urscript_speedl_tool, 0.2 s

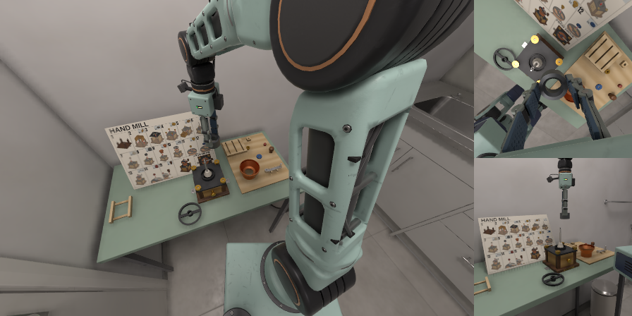R -93 398 435, 0 100 1, 24 -1 97, 52. Base. Camera 689, 0 77 64, 100 0 0

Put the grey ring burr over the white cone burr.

speedl(in_tool([0.079, -0.151, 0.079, -0.02, 0.04, 0.00]), a=5)
rq_move(178)
set_base([0.000, 0.000, 0.00])
